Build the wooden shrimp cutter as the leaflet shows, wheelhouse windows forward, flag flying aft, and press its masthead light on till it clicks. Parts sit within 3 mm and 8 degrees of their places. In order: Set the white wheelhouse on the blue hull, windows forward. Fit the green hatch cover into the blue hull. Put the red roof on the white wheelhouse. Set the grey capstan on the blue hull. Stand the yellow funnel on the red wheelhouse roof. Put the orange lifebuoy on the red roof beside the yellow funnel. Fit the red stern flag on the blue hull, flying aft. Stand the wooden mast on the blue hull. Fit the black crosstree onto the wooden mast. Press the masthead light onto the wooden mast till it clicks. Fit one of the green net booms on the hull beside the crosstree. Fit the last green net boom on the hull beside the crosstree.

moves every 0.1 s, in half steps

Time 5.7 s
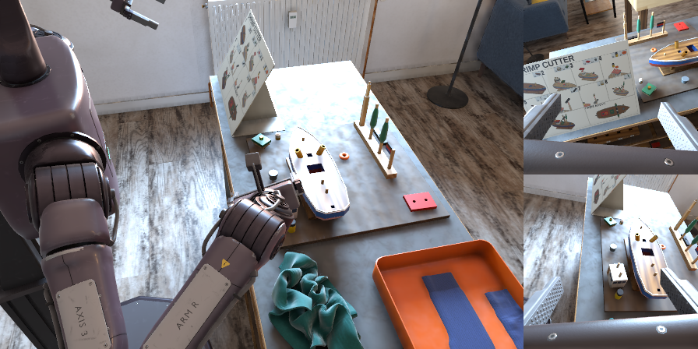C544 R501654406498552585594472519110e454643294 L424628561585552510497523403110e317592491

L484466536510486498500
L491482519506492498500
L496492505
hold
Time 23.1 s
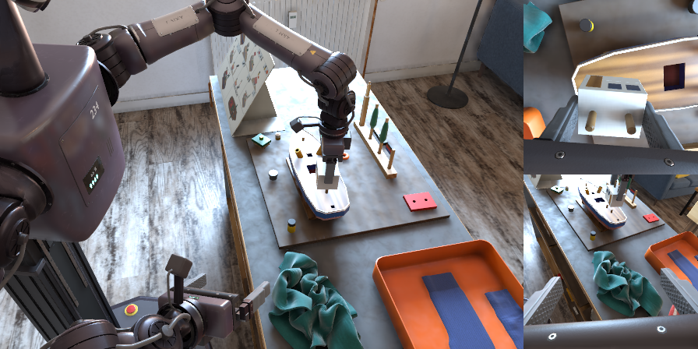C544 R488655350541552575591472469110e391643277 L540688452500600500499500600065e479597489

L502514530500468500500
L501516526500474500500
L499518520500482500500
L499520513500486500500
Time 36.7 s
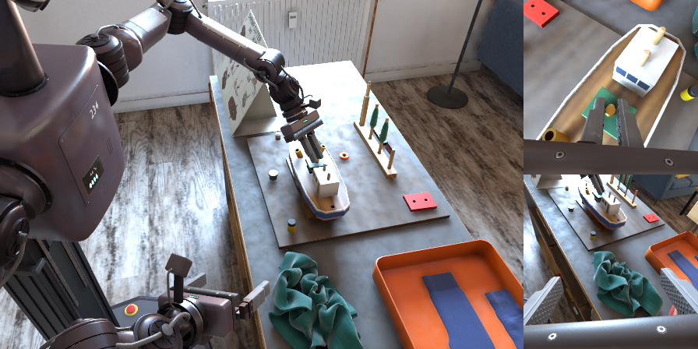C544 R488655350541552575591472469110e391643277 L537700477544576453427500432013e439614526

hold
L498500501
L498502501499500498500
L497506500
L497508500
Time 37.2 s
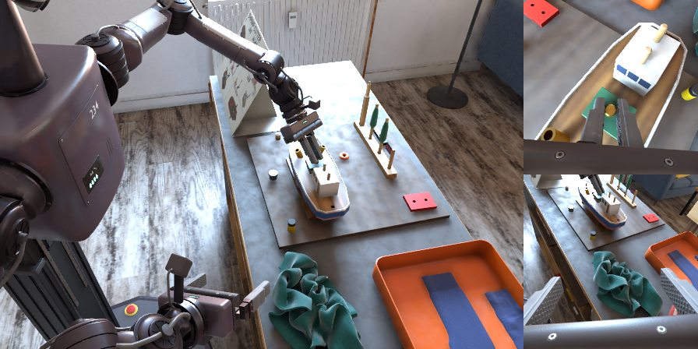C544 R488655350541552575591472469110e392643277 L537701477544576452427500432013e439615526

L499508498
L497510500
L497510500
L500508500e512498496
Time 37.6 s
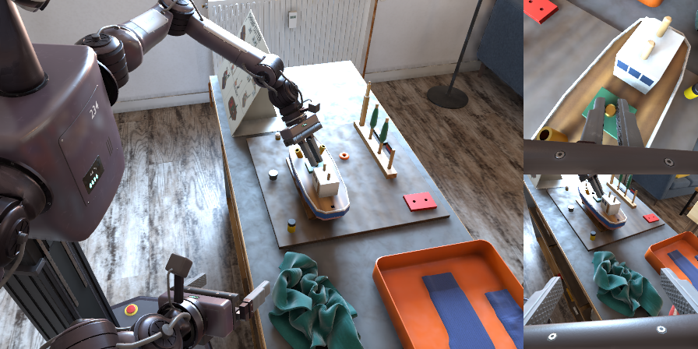C544 R488655350541552575591472469110e392643277 L537704477545576452427500432013e440615526

L500504500e509496496
L497500500e506498498
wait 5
L496500501
hold
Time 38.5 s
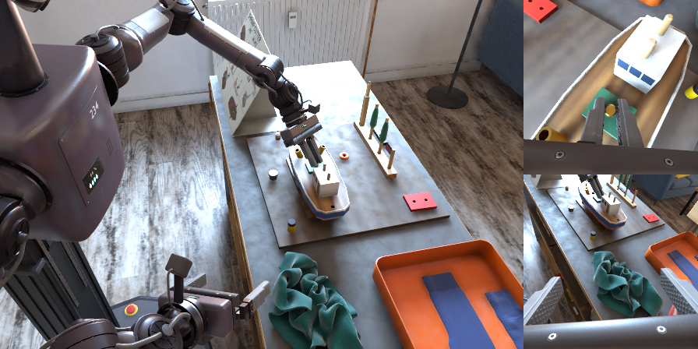C544 R488655350541552575591472469110e392643277 L537704477545576452427500432013e441615526

hold
L497500500500500500511
hold
hold
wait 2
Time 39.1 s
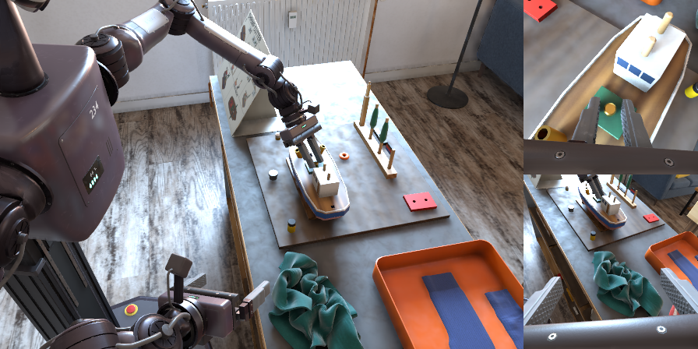C544 R488655350541552575591472469110e392643277 L537705477544576452427500432024e441615526

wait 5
L499496498
hold
hold
hold
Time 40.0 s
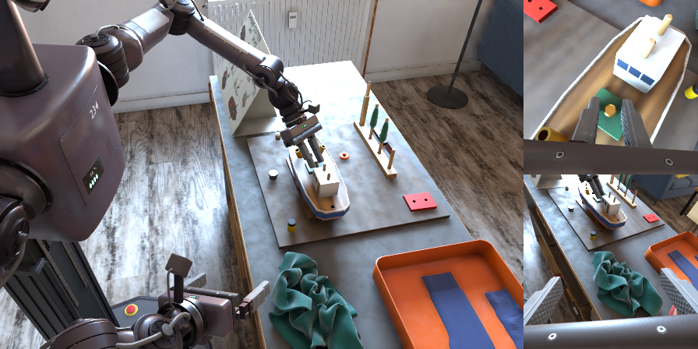C544 R488655350541552575591472469110e392643277 L537704477545576452427500432024e441615526

L493482505
L492466510
L497456517
L507456520
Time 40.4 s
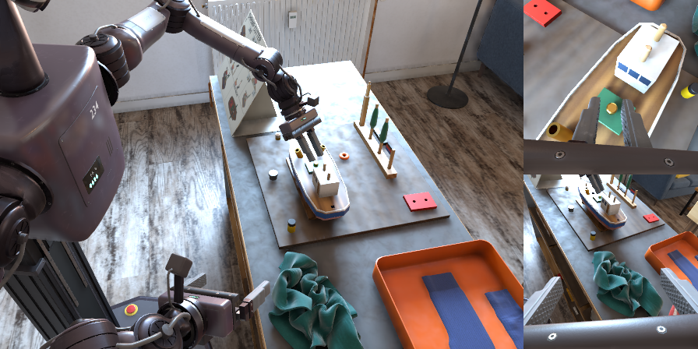C544 R488655350541552575591472469110e392643277 L537698479545576452427500432024e438614527

L529470524
L546486524
L541494517
L525498512
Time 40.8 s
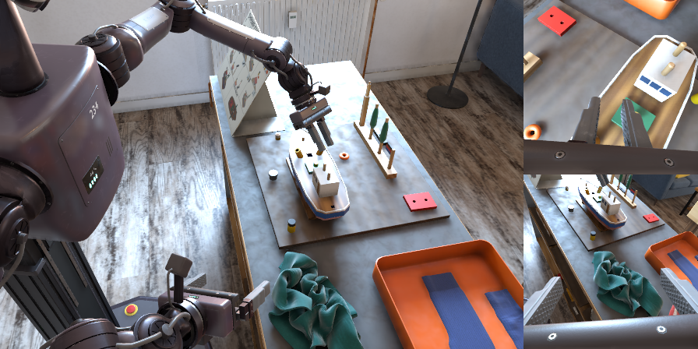C544 R488655350541552575591472469110e392643277 L545694484544576452427500432024e443613525

L509498506
hold
hold
L498498501
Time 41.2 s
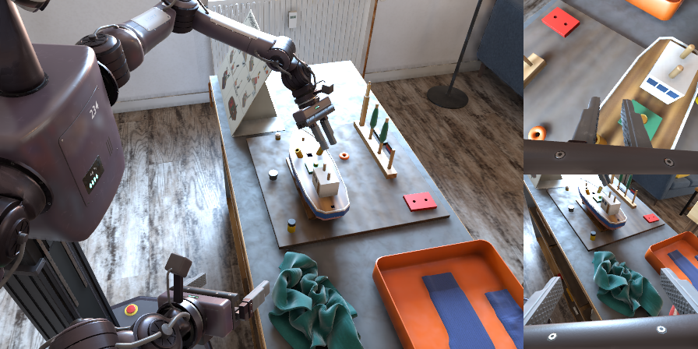C544 R488654350541552575591472469110e391643277 L546694484545576452427500432024e444613525

L500498500
B499506493
B497516482
B496527469
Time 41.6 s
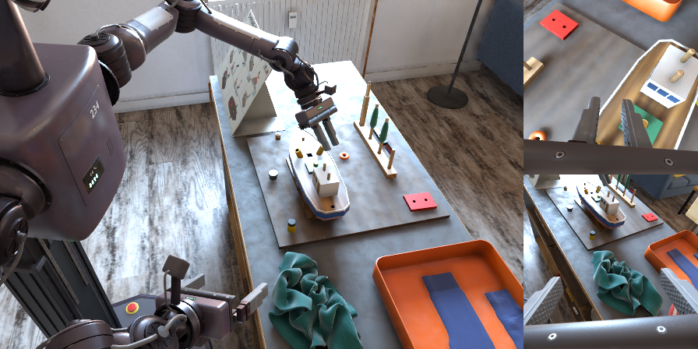C544 R486655349543552574590473467110e388643280 L548694483543576451425500434024e447613526

B494537459
B493545449
B493552442
B493556436
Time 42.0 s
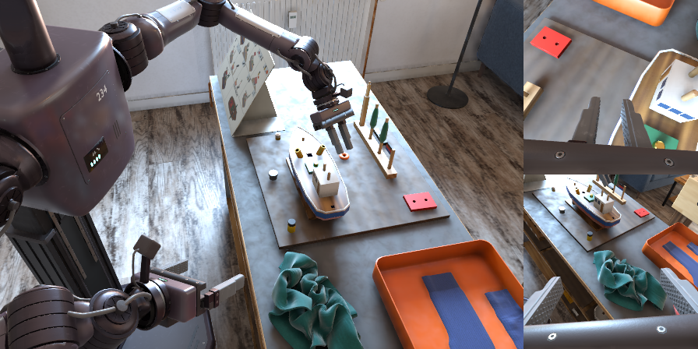C544 R477654356554552567584472454110e370643300 L558694478536576445416500446024e464613536

B493558434
B493558433
B493556436
B493551441
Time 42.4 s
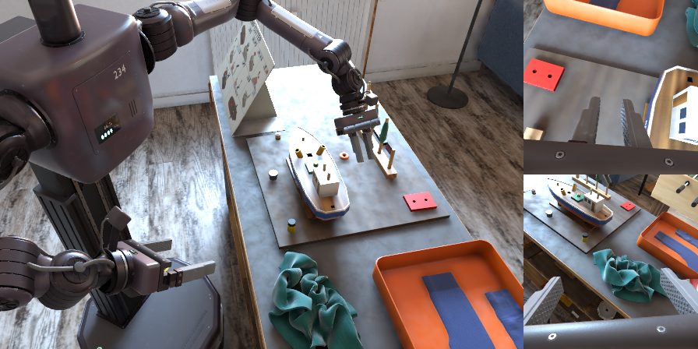C544 R468654364565552556575472439110e350643332 L569694470525576440408500462024e490613543

B493545449
B494537458
B496527469
B498516481
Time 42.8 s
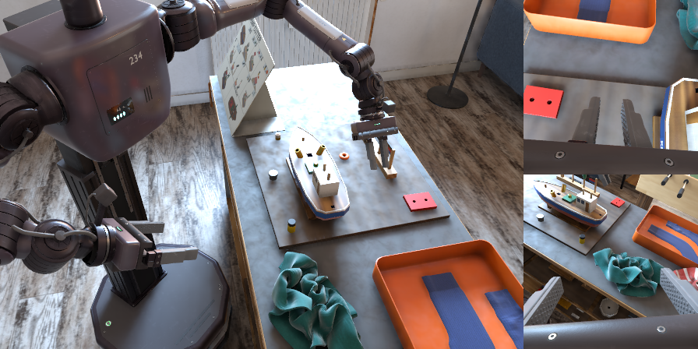C544 R461654373573552545564472429110e341643355 L578694461515576436403500476024e508613546

hold
hold
hold
hold
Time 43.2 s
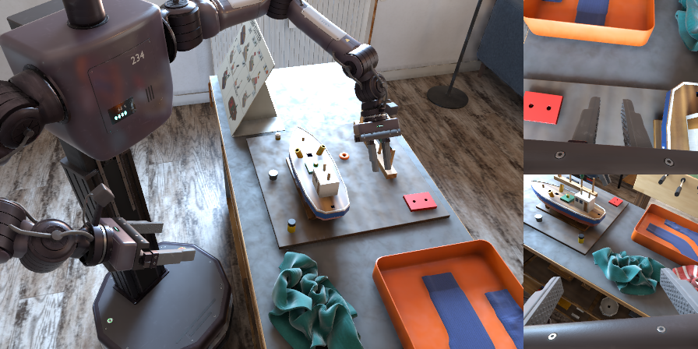C544 R460655372573552544563473428110e340643357 L578694459515576436403500478024e509613546

hold
hold
hold
hold
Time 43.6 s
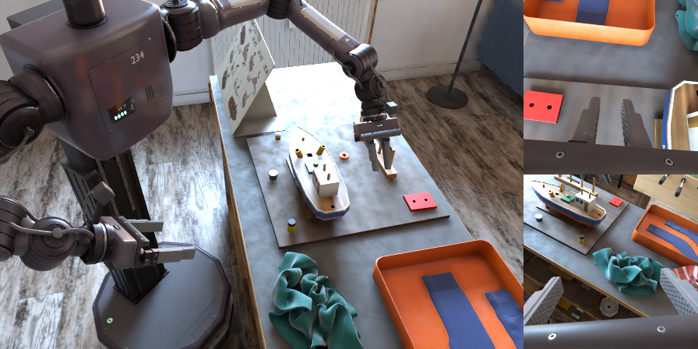C544 R460654373573552544563472428110e340643357 L578694460515576436403500478024e509613546

hold
L504502499500490500540
L513508501500480500540
L520514501500472500540
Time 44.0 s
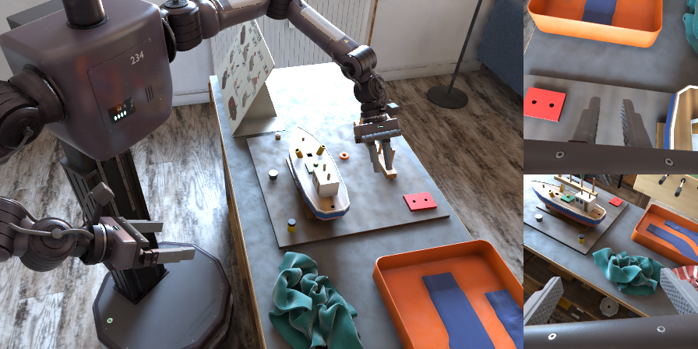C544 R460655372573552544563472428110e340643357 L579695460518576437404500473024e509613546

L527518500500466500540
L529518499500464500534
L527518500500462500500
L526518502502462499500
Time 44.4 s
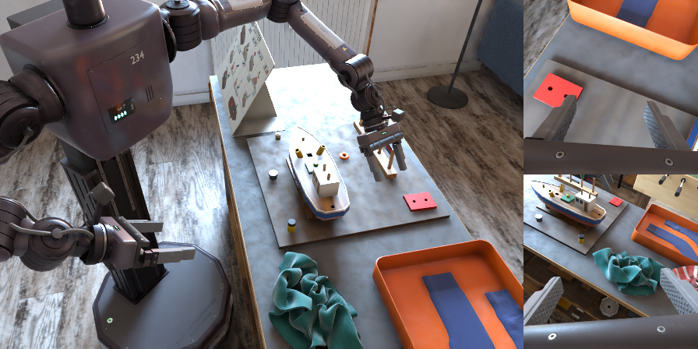C544 R460655372573552544563472428110e340643357 L586700460535576445416500446076e510615544

L527518500502462499500
L528518502500462500500
L527518503499462498500
L525518504500462500500
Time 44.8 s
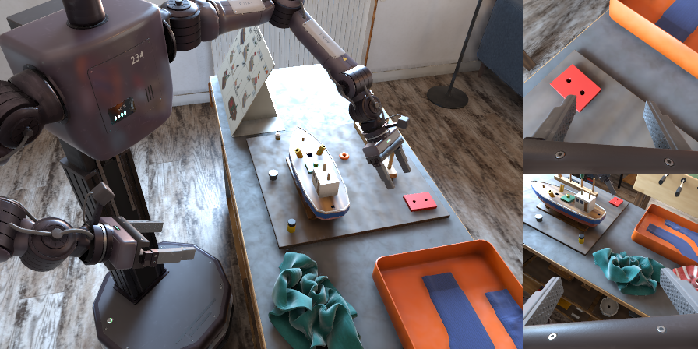C544 R460655372573552544563472428110e340643357 L593704461549576458435500424076e513617540

L527518503500464500500
L527518503502464499500
L525518504502462499500
L524518503500462500500e520510452
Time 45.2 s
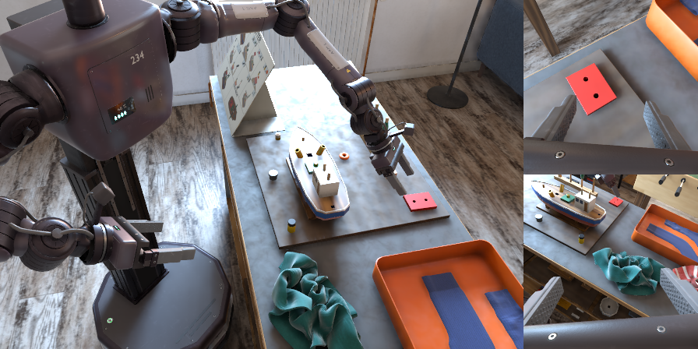C544 R460655372573552544563472428110e340643357 L599709461559576474459500409076e516620533

L525518504500462500500
L525518504500462500500
L522520504500462500500
L522518504500464500500
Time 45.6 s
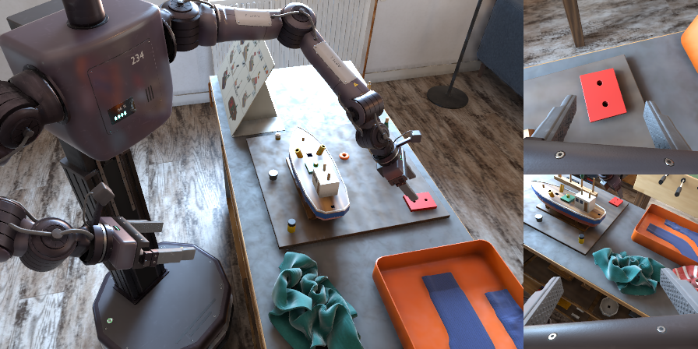C544 R460655372573552544563472428110e340643357 L605714462564576491487500401076e520623522

L521518505500464500500
L521518505502468499500
L518518505502474499500
L512518504500482500500
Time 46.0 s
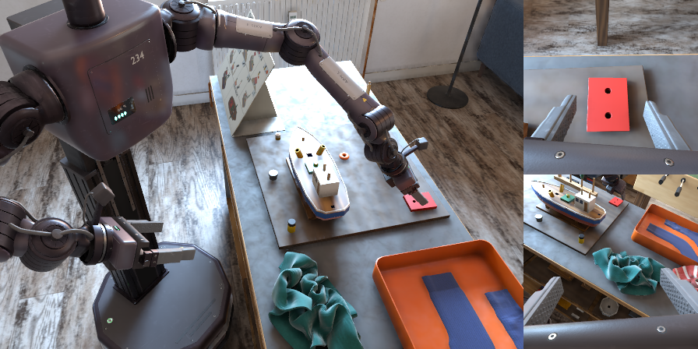C544 R460655372573552544563472428110e340643357 L610718463564576507511500401076e521629510

L510518503500488500500
L505512504
hold
L497498502500500500500
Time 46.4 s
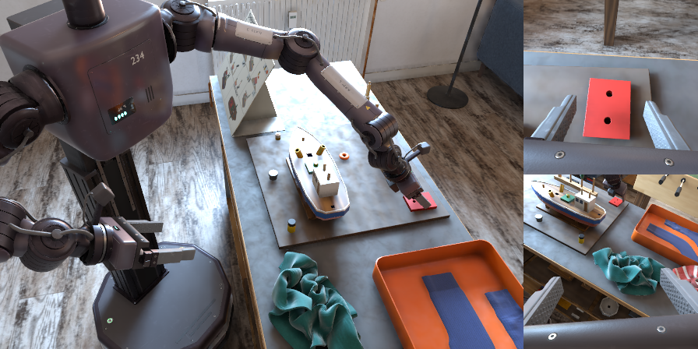C544 R460655372573552544563472428110e340643357 L611721463564576511516500401076e521631505

hold
L500500503
L503510505
L506522505
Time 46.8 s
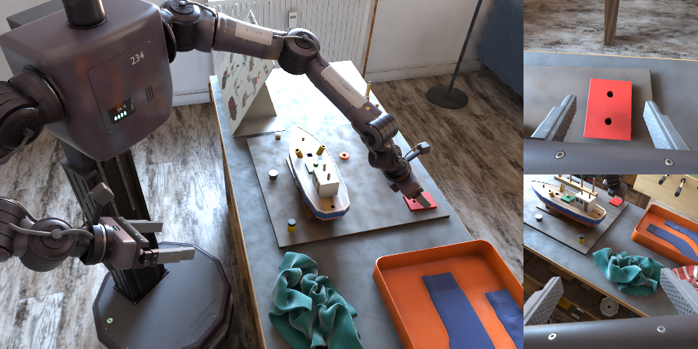C544 R460655372573552544563472428110e340643357 L612722463564576511517500401076e521632504

L507524503
L507520503500498500460
L504516502500498500460
L501510502500500500460
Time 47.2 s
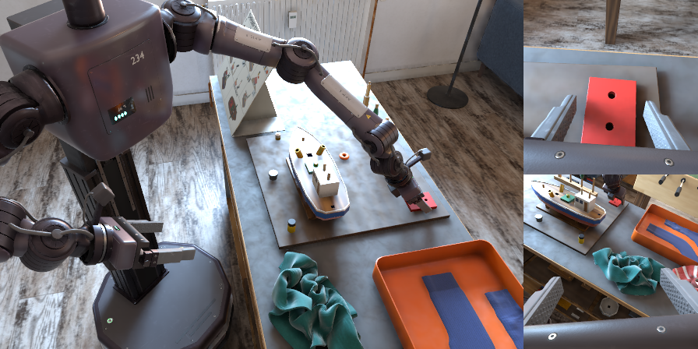C544 R460655372573552544563472428110e340643357 L614727464563577511517500402071e520635500

L498504501500500500460
L498500501500500500460
L497500502500500500490
L497500502500500500490
L497500502500500500490
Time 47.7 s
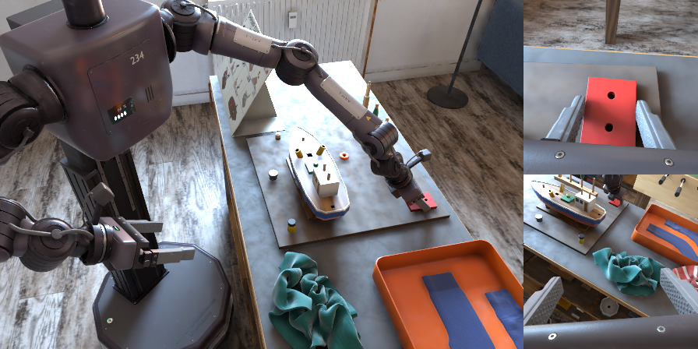C544 R460655372573552544563472428110e340643357 L614728464563577511517500401057e519636499

hold
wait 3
L498486501
L498472501
L500466503
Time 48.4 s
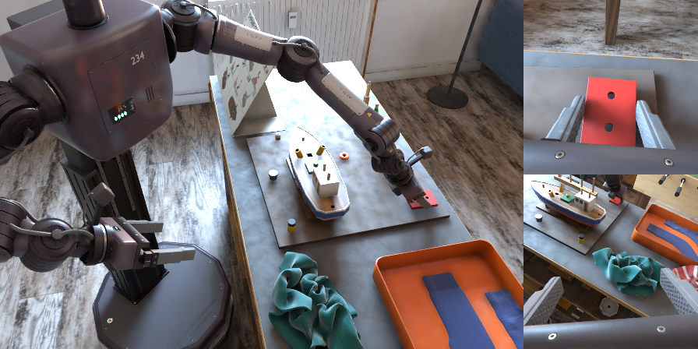C544 R460655372573552544563472428110e340643357 L614724464563577511517500401057e520634500

L497472502
L497484502
hold
hold
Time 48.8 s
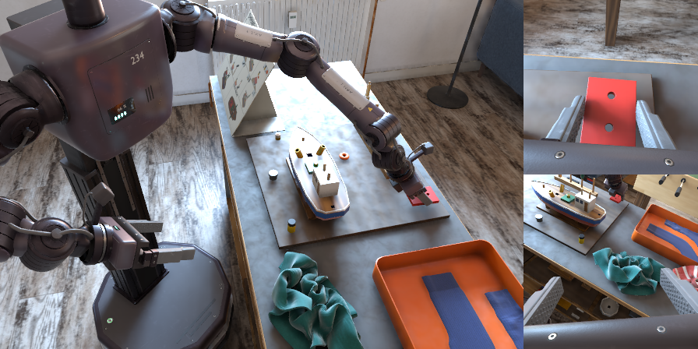C544 R460655372573552544563472428110e340643357 L614722464563577511517501401057e521632502

R498498501 L498496501
R497490502e502486496 L498488501e500490490
R497474502e502470496 L498472501e500474490
R497458502e502458496 L497458502e500462493
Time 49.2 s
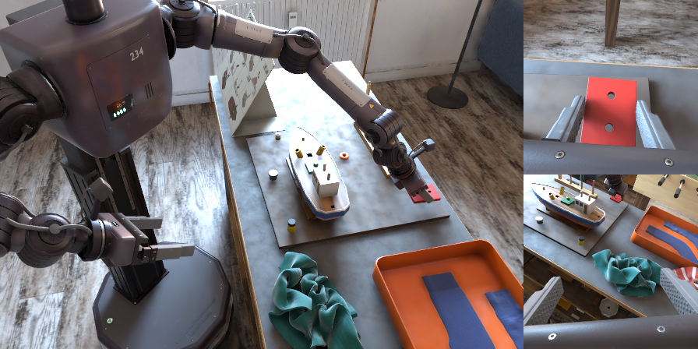C544 R460652372573552544563472428110e340641357 L614719464563577511517500401057e521629502

R497448502e503450493 L497448502e500456497
R497452502e503452493 L497452502e500460497
R498458501e504456495 L497458502e499464496
R498460501e502456496 L498458501e500462493
